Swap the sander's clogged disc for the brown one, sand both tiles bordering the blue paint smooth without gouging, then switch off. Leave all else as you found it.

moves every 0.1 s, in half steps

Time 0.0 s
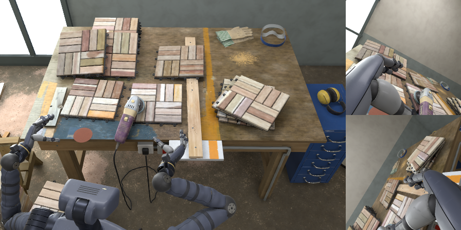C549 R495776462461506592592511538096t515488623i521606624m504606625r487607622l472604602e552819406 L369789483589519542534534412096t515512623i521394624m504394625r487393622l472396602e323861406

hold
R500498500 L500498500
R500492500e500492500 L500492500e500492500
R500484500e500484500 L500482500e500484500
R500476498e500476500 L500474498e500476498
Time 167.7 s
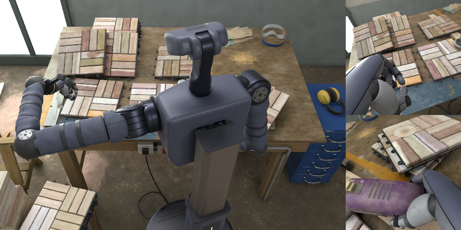C549 R531823540473572564595511528040t513511627i519573625m503559627r488558622l473560609e589794464 L393766509547588501503500400000t518463606i519444608m506456574r490460566l479461560e387717406

hold
hold
hold
R500490498
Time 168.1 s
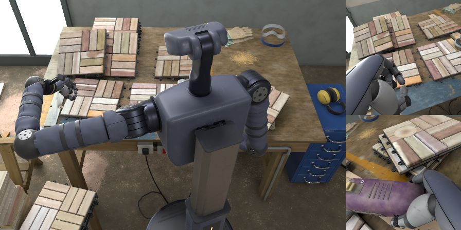C549 R531823540472571564595511528040t513511627i519573625m503559627r488558622l473560609e589794464 L393766509547588501503500400000t518463606i519444608m506456574r490460566l479461560e387717406

hold
hold
hold
hold
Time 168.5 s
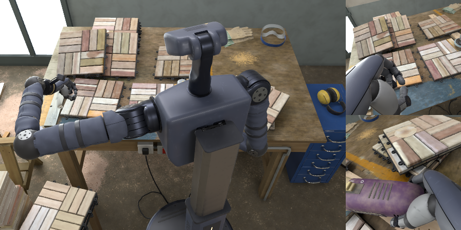C549 R531823540472571564595511528040t513511627i519573625m503559627r488558622l473560609e589794464 L393766509547588501503500400000t518463606i519444608m506456574r490460566l479461560e387717406

Rt509523499i501480495m501486493
hold
hold
hold
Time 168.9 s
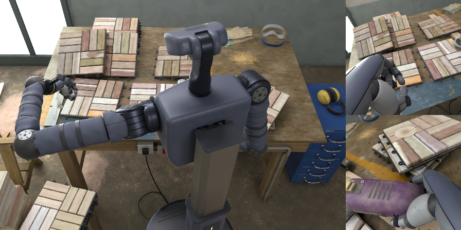C549 R531823540472571564595511528040t513511627i519573625m503559626r488558622l473560609e589794464 L393766509547588501503500400000t518463606i519444608m506456574r490460566l479461560e387717406

hold
hold
hold
hold
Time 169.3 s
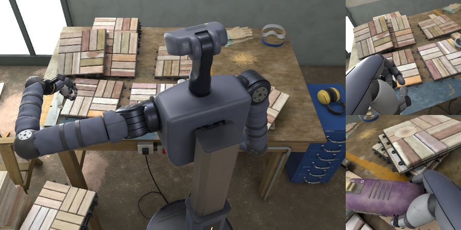C549 R531823540472571564595511528040t513511627i519573625m503559626r488558622l473560609e589794464 L393766509547588501503500400000t518463606i519444608m506456574r490460566l479461560e387717406

hold
hold
hold
hold
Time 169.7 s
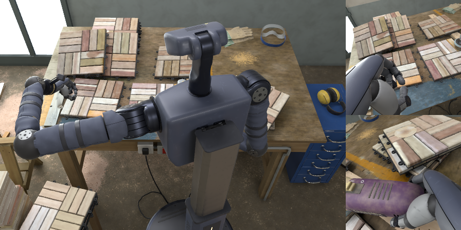C549 R531823540472571564595511528040t513511627i519573625m503559626r488558622l473560609e589794464 L393766509547588501503500400000t518463606i519444608m506456574r490460566l479461560e387717406

hold
hold
hold
hold
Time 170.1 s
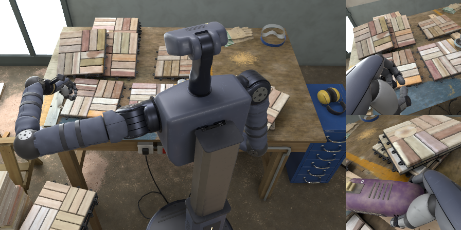C549 R531823540472571564595511528040t513511627i519573625m503559626r488558622l473560609e589794464 L393766509547588501503500400000t518463606i519444608m506456574r490460566l479461560e387717406

hold
hold
hold
hold
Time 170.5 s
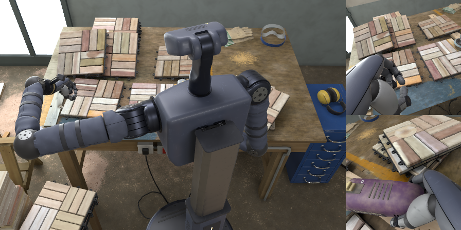C549 R531823540472571564595511528040t513511627i519573625m503559626r488558622l473560609e589794464 L393766509547588501503500400000t518463606i519444608m506456574r490460566l479461560e387717406

hold
hold
hold
hold
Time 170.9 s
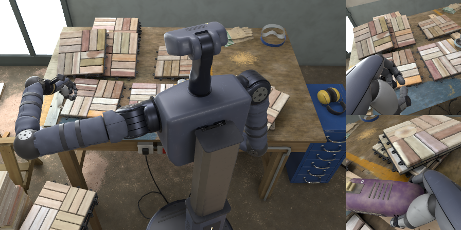C549 R531823540472571564595511528040t513511627i519573625m503559626r488558622l473560609e589794464 L393766509547588501503500400000t518463606i519444608m506456574r490460566l479461560e387717406

hold
hold
hold
hold
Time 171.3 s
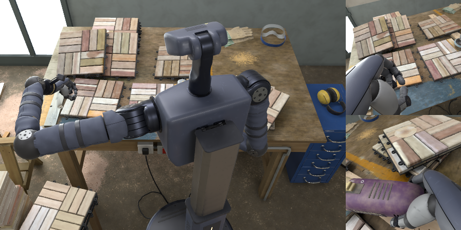C549 R531823540472571564595511528040t513511627i519573625m503559626r488558622l473560609e589794464 L393766509547588501503500400000t518463606i519444608m506456574r490460566l479461560e387717406

hold
hold
hold
hold
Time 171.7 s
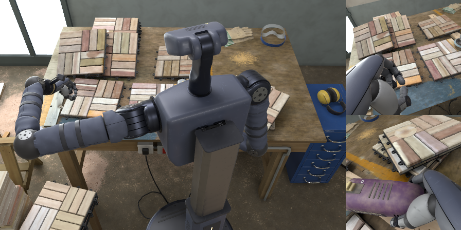C549 R531823540472571564595511528040t513511627i519573625m503559626r488558622l473560609e589794464 L393766509547588501503500400000t518463606i519444608m506456574r490460566l479461560e387717406

hold
hold
hold
hold
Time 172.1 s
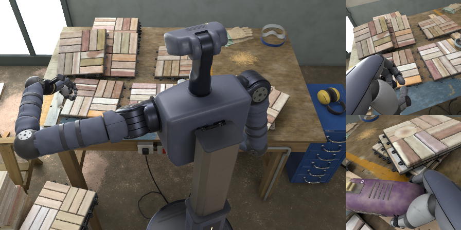C549 R531823540472571564595511528040t513511627i519573625m503559626r488558622l473560609e589794464 L393766509547588501503500400000t518463606i519444608m506456574r490460566l479461560e387717406

hold
hold
R500512498502500500500
R496530500498498498500
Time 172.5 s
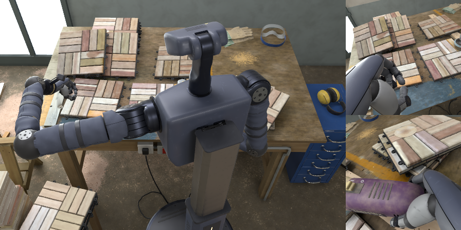C549 R531824540473572563595511528040t513511627i519573625m503559626r488558622l473560609e589794465 L393766509547588501503500400000t518463606i519444608m506456574r490460566l479461560e387717406

R473524505498494498500
R448500512502490500500t503523499m502487495
R438496515504488500500
R438496517504488500500e456506533
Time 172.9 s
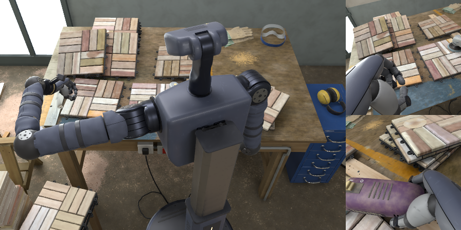C549 R521828542470575559593510534040t513511627i520572625m504559626r488558622l472560609e582796468 L393766508547588501503500400000t518463606i519444608m506456574r490460566l479461560e387717406

R437496519504488500500
R435494519504486500500
R435494519502488500500
R433494518502488500500
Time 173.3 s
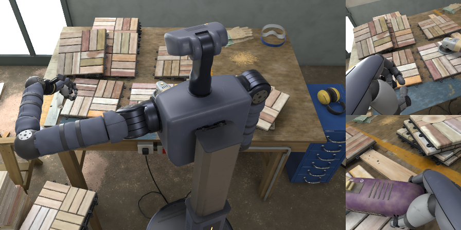C549 R506828546464575556589511544040t513511627i520572625m504559627r488558622l472560609e572796474 L393765508547588501503500400000t518463606i519444608m506456574r490460566l479461560e387717406

R433496520504488500500
R433494520504488500500e448494534
R433494522504488500500e450490545
R433494522504488500500e457486559
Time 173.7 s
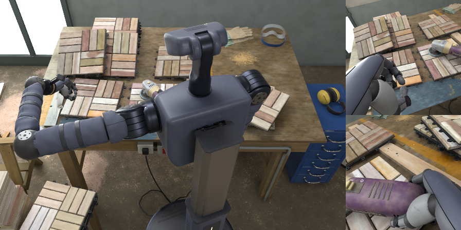C549 R491829551459575553585510552040t513511627i520572625m504559627r488558622l472560609e563795481 L393765508547588501503500400000t518463606i519444608m506456574r490460566l479461560e387717406

R431494522502486502500e460484570
R431494522502486502500e459480572
R431494522504486500500e455474571
R441494519504488500500e458472564
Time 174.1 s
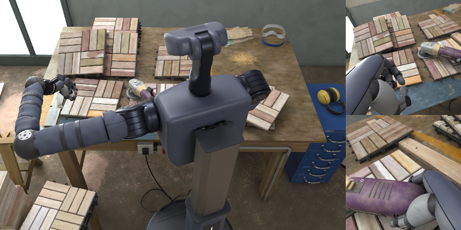C549 R476829556454575549579509560040t514511627i520572625m504559627r488558622l472560609e555791496 L393766508547588501503500400000t518463606i519444608m506456574r490460566l479461560e387717406

R489494509502498502500e492488535
R545494495502508502500e528506503
R576496489502514502500t505524498i501482495m501487493e548516487
R576496487504514502500e545518475
